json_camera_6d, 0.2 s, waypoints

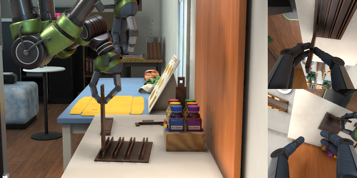R -22 -112 1172, 1 99 16, -41 -14 90, 41, tips 0 -30 145, 12 28 147, -12 29 146. L -98 32 1354, -14 99 -9, 98 13 -12, 1, tips 0 9 144, 12 -10 146, -12 -10 146. Base. Camera 425, 0 -99 -15
{"right": {"position": [-0.022, -0.112, 1.172], "rotation": [-0.914, 0.070, -0.400, -0.406, -0.142, 0.903], "gripper": 0.041, "thumb": [0.000, -0.030, 0.145], "index": [0.012, 0.028, 0.147], "middle": [-0.012, 0.029, 0.146]}, "left": {"position": [-0.098, 0.032, 1.354], "rotation": [0.102, 0.108, 0.989, 0.984, 0.133, -0.116], "gripper": 0.001, "thumb": [0.000, 0.009, 0.144], "index": [0.012, -0.010, 0.146], "middle": [-0.012, -0.010, 0.146]}, "base": [0.000, 0.000, 0.000]}

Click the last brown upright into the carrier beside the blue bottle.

{"right": {"position": [-0.022, -0.112, 1.172], "rotation": [-0.914, 0.070, -0.400, -0.406, -0.141, 0.903], "gripper": 0.041, "thumb": [0.000, -0.029, 0.145], "index": [0.012, 0.028, 0.147], "middle": [-0.012, 0.028, 0.146]}, "left": {"position": [-0.091, -0.008, 1.356], "rotation": [0.019, 0.134, 0.991, 0.989, 0.146, -0.039], "gripper": 0.000, "thumb": [0.000, -0.018, 0.127], "index": [0.012, 0.011, 0.135], "middle": [-0.012, 0.014, 0.134]}, "base": [0.000, 0.000, 0.000]}
